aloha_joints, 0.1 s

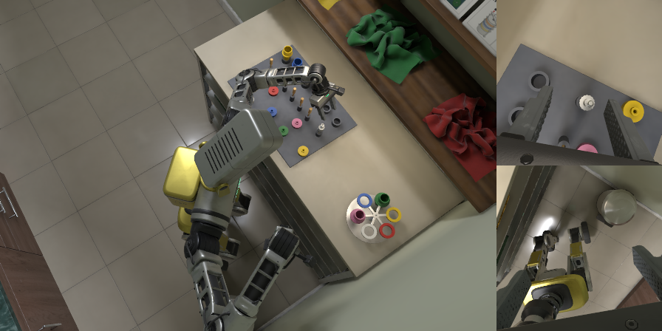R joints 141 49 -90 110 137 -112 71, 280 -189 473, 0 0 -100, 0 -100 0, 110. L joints -14 57 37 109 -102 91 -28, 380 457 189, 43 -24 -87, -49 -87 -1, 57. Torso joints 464. Base. Camera 218 -345 1666, -7 32 -95, 97 24 1
[-0.240, 1.002, 0.641, 1.904, -1.780, 1.587, -0.481, 0.52, 2.455, 0.852, -1.565, 1.927, 2.396, -1.951, 1.245, 1.00, 0.464, 0.000, 0.000, 0.000]

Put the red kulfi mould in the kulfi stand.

[-0.325, 0.935, 0.809, 1.804, -1.771, 1.618, -0.654, 0.52, 2.455, 0.851, -1.565, 1.926, 2.396, -1.951, 1.245, 1.00, 0.464, 0.000, 0.000, 0.000]
